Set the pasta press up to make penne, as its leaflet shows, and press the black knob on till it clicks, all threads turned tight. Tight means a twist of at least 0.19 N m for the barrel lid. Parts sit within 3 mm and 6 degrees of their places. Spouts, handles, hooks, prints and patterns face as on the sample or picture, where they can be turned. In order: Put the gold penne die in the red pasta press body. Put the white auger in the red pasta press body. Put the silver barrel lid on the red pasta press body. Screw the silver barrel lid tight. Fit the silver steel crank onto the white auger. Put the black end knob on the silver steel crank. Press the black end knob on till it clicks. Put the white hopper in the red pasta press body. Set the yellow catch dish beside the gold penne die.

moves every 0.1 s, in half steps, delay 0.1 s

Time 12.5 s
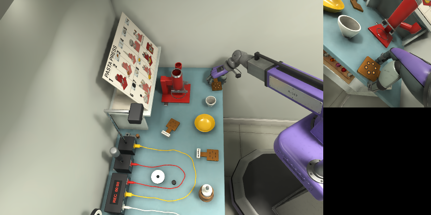C558 R551802467500600501400500497064t515509622i523586623m507589623r492532578l482532570e591743451

Ri500494500
Ri500499500m500495500
hold
Rm500495500
hold
Rm500495500
hold
Rm500495500
hold
Rm500495500
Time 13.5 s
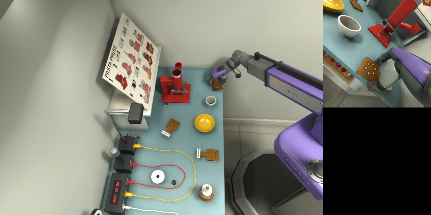C558 R551802468500600501400500497062t515507622i523582623m507585623r492532578l482532570e591743451

hold
Rm500495500
hold
Rm500495500
hold
Rm500495500
Rm500495500
hold
Rm500495500
hold
Rm499495500
Rm499494500
R502492500500502498500
R500476500500506498500t500506499i500496500m500497499r500499499
R496470498500518500500t500513499i500493500m500496499r500499496l501500497
R491474495500530500500t500515499i500492500m500495499l502499496
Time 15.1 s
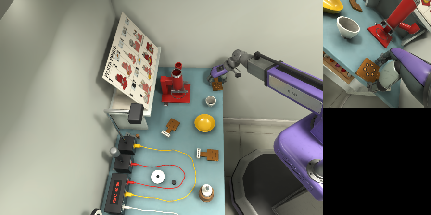C558 R551800468500600501400500499058t515508622i523582623m506578623r492532578l482532570e591741451

R487482495500538500500t501513499i500493500m500494499r500499496
R487490495500538500500t500496500i500499500m500499500r500500502l500501503
R489494495500540500500t500496501i500498500m500498501
R489496495500538502500t499497501i500496500m500497501
R487496493500538502500m500496500
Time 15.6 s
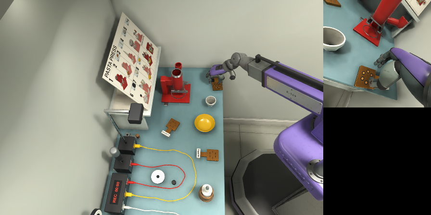C558 R548796467501600500405501531041t515518622i523574623m506574623r492531577l482532569e589738442

R487498495500538500500t500504500i500496500m500495500
R487498495500538500500t500506500i500496500m500495500
R487498495500540500500t500506500i500496500m500495500
R487496495502540500500t500506500i500496500m500495500
R487496495502538500500t500506500i500495500m500495500
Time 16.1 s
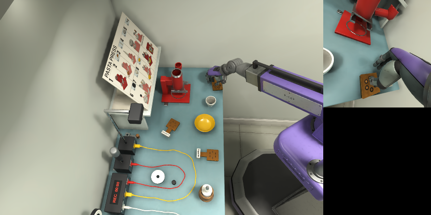C558 R545796465500600500422501562029t515523622i523567623m506566623r492531578l482533570e583737433

R487498495500538502500t500506500i500496500m500495500
R487498495500540502500t500506500i500495500m500495500
R487498493500540500500t500506500i500496499m500495500
R489496495500540500500t500506500i500495499m500495500
R489498495500540500500t500506500m500495500
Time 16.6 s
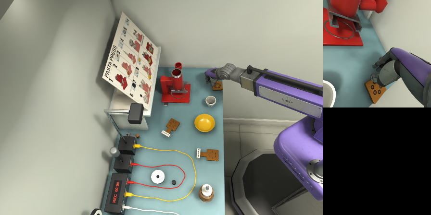C558 R541796464500600500448500585013t515531622i523560622m506558623r492531578l482533570e575737425

R487498495500540500500t500505500i501500500m500495500
R487498495500540500500t500506500i500498500m500496500
R487498495500538500500t500506500i500496499
R487498495500538500500t500506500
R489498495500540500500t500503499
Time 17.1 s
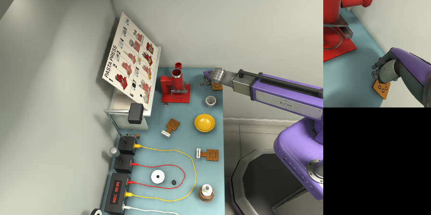C558 R537795463500600500481500598000t515540623i524556621m506552623r492531578l482533570e565737421

R489498495500536500500t500507497i500498499m500496498r500500499l501500499
R492498497500532500500t501512494i499495498m500493496r500499496l501499496
R494498499500520500500t501514493i498494498m499492496l502499496
Rt500504498i499499500m499498499r500499496l502499496
Rt500503499r500499496l501499496
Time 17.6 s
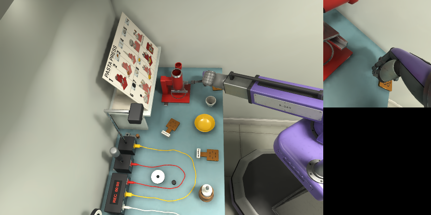C558 R534795462500600500511500599000t516544621i524553620m507550622r492530575l483532567e555738420

Rt500503499i500499500r500499496
hold
R511494509496498500500t500501499i500501500m501501500
R522490520492494501500t500492501i501508502m501509501r500501503l500500502
R538484538486488502500t500485500i502514502m500516500
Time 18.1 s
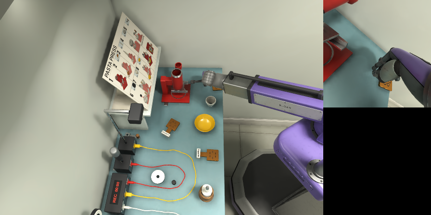C558 R535795463500600499511501599000t515543622i523553621m506551623r492529572l483531563e555737421

R554482556478482502500t499484501i500514502m500516500l499502508
R566488569474484501500i499509501r499501503
R564496572474488501500t500495500i499504500r499501503
R551506559478494500500i500501499
R535510543484498500500
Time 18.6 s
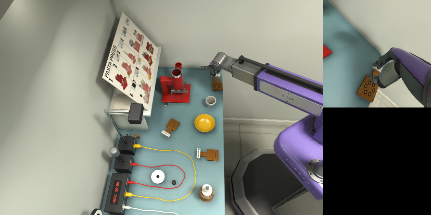C558 R548792476500598480498520598028t515527622i523569624m506569623r491531577l482532570e568731441

R518508522492500499500
hold
hold
hold
hold
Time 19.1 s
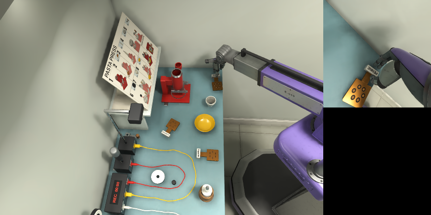C558 R553794482501596472498528596028t515526622i524569623m506569623r491531578l481532571e572732450

hold
R500510500
R500522500498502500500
R502528500
R502526500
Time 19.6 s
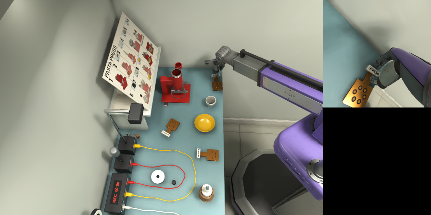C558 R552797482501596472499528596028t515526622i524569623m506569623r491531578l481532571e571734450

R502514500
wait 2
Rt500502500i500501500m500498500
R502500500t500505500i500497500m500495500
Rt500505500i500497500
Rt500505500m500495500
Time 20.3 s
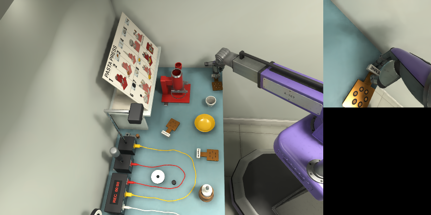C558 R552800482501596472499528596025t515528622i524569623m506567623r491531578l481532571e571737450

Rt500504500i500497500m500495500
Rt500504500m500499500
Rt500499500i500497501
Ri500497500m500500499
Ri500496499
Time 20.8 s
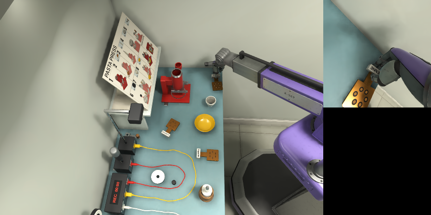C558 R552800482501596472499528596018t515532622i524565623m507564623r491531578l481532571e571737450

Rt500507498i499498500m500496499l501500500
Rt501517494i499494498m499491497r500499496l501499497
Rt503526490i498489497m499487495l502499496
Rt503526489i498488496m499487494r500499496
Rt503525489r500499496l502500496
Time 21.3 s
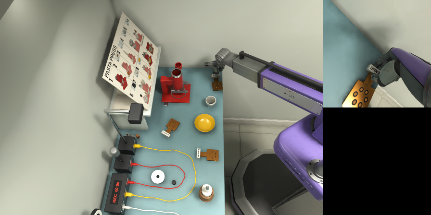C558 R552801482501596472499528596014t515533622i523562622m506562623r491530575l482531567e571738450

Rr500499496l502500496
Rr500499496l501499496
Rr500499496l501499496
Ri499488497r500499496l501499496
Rr500499496
R502496498r500499496l500500498
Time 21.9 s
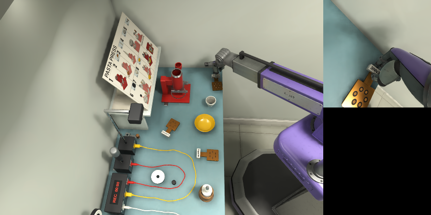C558 R552801482501596472499528596014t515533622i523562622m506562622r492529570l483530560e571738450

R502482498500502500500r500500496l500501499
R502468496500506500500
R501466490500518500500
R500470482500530500500r500500497l501501499
R500480480500534500500
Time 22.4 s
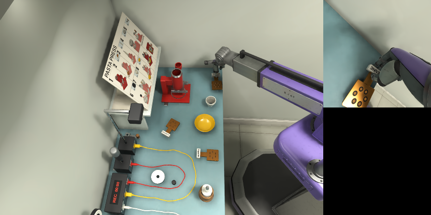C558 R552796481499596473505527596014t515533622i524562623m506562622r492528566l483531557e571734449

R500490480498536500500
R500494478498536500500
R500494478500536500500
R500496480500536500500
R500496478498536500500
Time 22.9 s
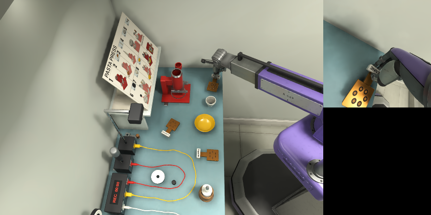C558 R551794475490596475535527590014t515533622i524562623m506562622r492528565l483531556e566732443

R500496478498536500500
R500496478498536500500
R500496478498536500500
R500494478498536502500
R502494480498536502500
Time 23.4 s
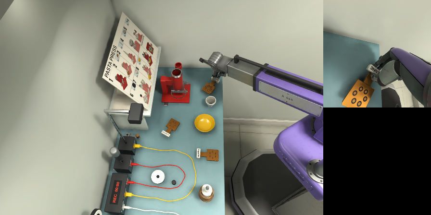C558 R550794470483596480563527573014t515533622i524562623m506562622r492528565l483531556e562732440

R500496478498536500500
R500496478500534500500
R500496478500534500500
R500496482498532502500
R500496486498524502500
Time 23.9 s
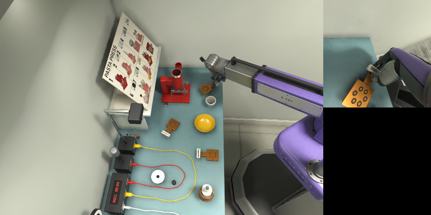C558 R549794464477596487583527549014t515533622i524562623m506562622r492528565l483531556e558732437

R501494492498514500500
Rt501525489m500488495r500501498
R502496500498500502500
hold
hold
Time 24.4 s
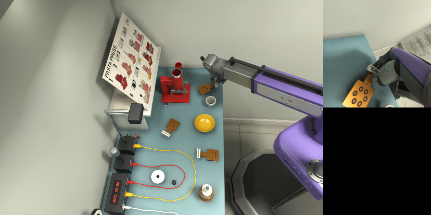C558 R549793462475596489588527538014t515533622i524562623m507562622r492529564l483531556e556732437

hold
hold
hold
R502510500500502502500
R502524500500506502500
R502528500
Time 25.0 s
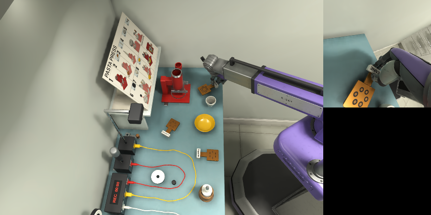C558 R549795462475596489588528538015t514533622i524562623m507562622r492529564l483532556e557732437

R504522498
R504512498
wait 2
Rt503525489i498489497
R502498500500500500500t502519492i499492497m499491496
R502500500t501507498i500497499m499497499r500500499
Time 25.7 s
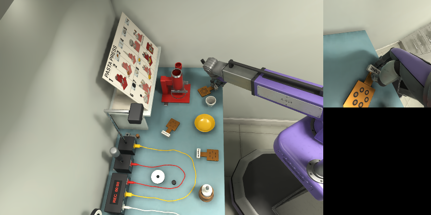C558 R549800462474596490589528536014t514533622i524562623m507562622r492529564l483532556e556737437

R502500500t500499500i500501500m500501500r500500499l500500499
Rr499500500l499500500
Rt500499500i500501500r499500500l500500501
Rt500499500m500501500r500501500l500500501
Rt500497500i500503500m500503500r500500501
Rt500493499i500506500m500506499r500500503l501499504
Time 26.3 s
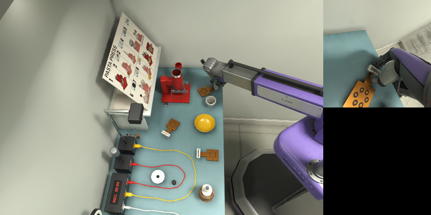C558 R549800462474596490589528536019t514530623i524564622m507565623r492529565l483531556e556737437

Rt500495500m500504500r500500506l500500508
Rm499502500r500500506l500499508
R502488500t501500500i500500501r500500506l499501508
R502472500500498500500i500499500r500500504
R502468500502486498500i500499500r500501503l500502504
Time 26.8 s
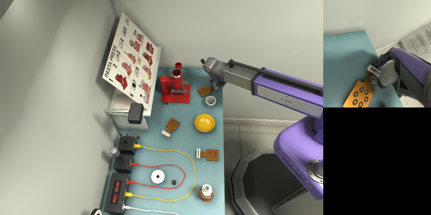C558 R549799462474596490589528536029t515525622i524569623m506569623r492529573l482531565e556737437

R502476500502472496500t500501500r500501502
R500486500504466496500r499501502l500501502
R500492502504462496500r499501502l500500502
R500496500504462496500l500500502
R502496500506462495500r500501501
